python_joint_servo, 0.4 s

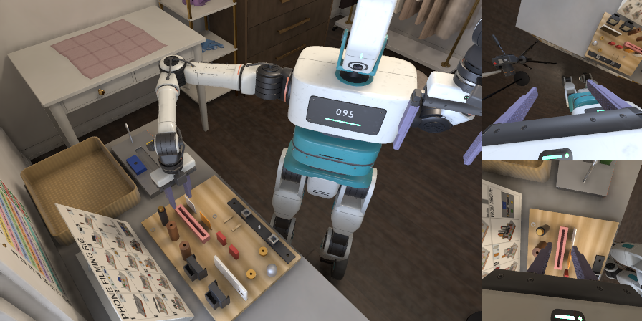R joints 97 86 -103 112 -92 84 -34, 366 -440 140, -1 0 -100, -86 51 0, 51. L joints 162 33 -117 90 147 -109 52, 325 183 536, 0 0 -100, 0 -100 0, 128. Torso joints 386. Base. Camera 915 -40 1052, -63 -22 -75, -32 95 -1
right.servo_j([1.691, 1.506, -1.799, 1.947, -1.604, 1.473, -0.596])
right.gripper.move(0.051)
left.servo_j([2.820, 0.579, -2.042, 1.571, 2.564, -1.894, 0.907])
left.gripper.move(0.128)
torso.move(0.386)
base.move(0.000, 0.000, 0.000)

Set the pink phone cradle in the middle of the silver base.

right.servo_j([1.607, 1.426, -1.836, 1.930, -1.646, 1.355, -0.526])
